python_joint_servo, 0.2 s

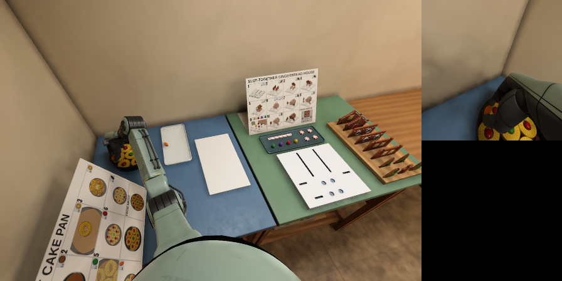R joints -32 39 69 27 -76 -9, 608 491 67, -27 23 -93, 66 76 0, 11, tips 20 35 149, 21 77 150, 8 53 83, -13 50 74. Torso joints 668. Base. Camera 109 6 766, 67 5 -74, 7 -100 0
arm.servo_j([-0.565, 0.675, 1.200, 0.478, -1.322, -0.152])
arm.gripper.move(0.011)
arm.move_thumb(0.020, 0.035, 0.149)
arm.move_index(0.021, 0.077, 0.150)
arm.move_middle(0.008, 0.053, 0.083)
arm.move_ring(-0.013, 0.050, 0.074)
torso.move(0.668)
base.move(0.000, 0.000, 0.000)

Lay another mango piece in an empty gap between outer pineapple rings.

arm.servo_j([-0.568, 0.667, 1.202, 0.472, -1.312, -0.145])
arm.gripper.move(0.000)
arm.move_thumb(0.020, 0.037, 0.148)
arm.move_index(0.021, 0.074, 0.150)
arm.move_middle(0.008, 0.053, 0.084)
arm.move_ring(-0.013, 0.049, 0.074)
